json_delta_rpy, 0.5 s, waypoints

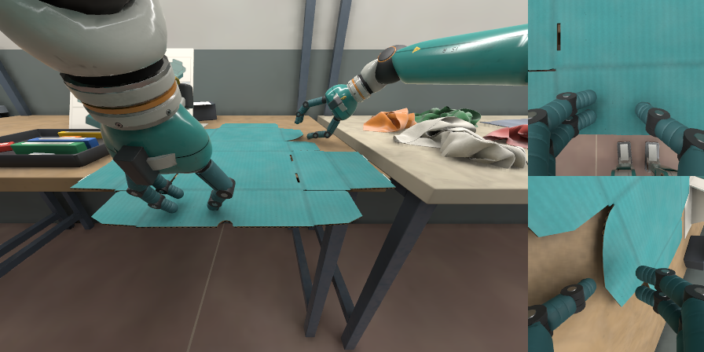R 734 -128 841, 40 64 -65, 33 57 76, 40, tips 0 -29 145, 12 28 147, -12 28 147. L 396 102 814, 43 6 -90, -5 -99 -9, 39, tips 0 29 146, 12 -28 146, -12 -28 147. Base. Head 0 28. Camera 190 0 962, 88 0 -47, 0 -100 0

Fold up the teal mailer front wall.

{"right": {"position": {"x": -0.5, "y": 50.4, "z": -3.2}, "rotation": {"roll": -0.2, "pitch": -0.2, "yaw": -0.1}, "thumb": {"thumb_x": 0.0, "thumb_y": -0.3, "thumb_z": 0.1}, "index": {"index_x": 0.0, "index_y": 0.2, "index_z": 0.0}, "middle": {"middle_x": 0.0, "middle_y": 0.6, "middle_z": -0.2}}, "left": {"position": {"x": 0.0, "y": 0.1, "z": -8.6}, "rotation": {"roll": 0.0, "pitch": 0.1, "yaw": -0.1}, "thumb": {"thumb_x": 0.0, "thumb_y": 0.9, "thumb_z": -0.4}, "index": {"index_x": 0.0, "index_y": -0.4, "index_z": 0.0}, "middle": {"middle_x": 0.0, "middle_y": 0.1, "middle_z": 0.3}}, "base": {"forward": 0.0, "left": 0.1, "turn_left": 0.0}}
